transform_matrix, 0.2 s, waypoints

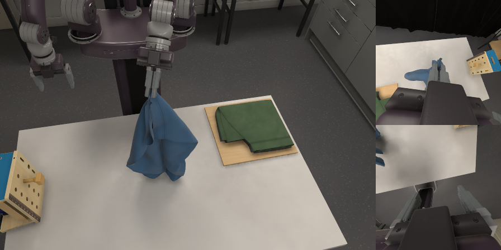R 292 -293 333, 0 0 -100, 0 -100 0, 94. L 525 26 496, 66 -25 -71, -31 -95 4, 7. Base. Camera 1116 -8 1139, -58 15 -80, 18 98 5
right matrix: 1.000 0.000 -0.003 0.292 0.000 -1.000 0.001 -0.293 -0.003 -0.001 -1.000 0.333; gripper: 0.094
left matrix: 0.684 -0.312 0.659 0.525 -0.195 -0.949 -0.246 0.026 0.703 0.040 -0.710 0.496; gripper: 0.007
base: 0.000 0.000 0.000

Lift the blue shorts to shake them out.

right matrix: 1.000 0.001 -0.002 0.292 0.001 -1.000 0.001 -0.293 -0.002 -0.001 -1.000 0.333
left matrix: 0.617 -0.363 0.698 0.520 -0.221 -0.931 -0.290 0.011 0.755 0.025 -0.655 0.547
